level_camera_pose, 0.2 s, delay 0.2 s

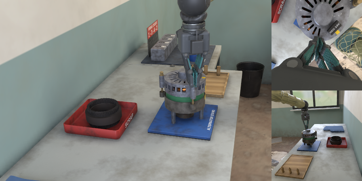R 148 376 886, 0 100 0, 100 0 8, 3. Camera 1318, -3 41 91, 100 6 0
R537594471500600500600500508003

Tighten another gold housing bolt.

R537594472500600500600500508023
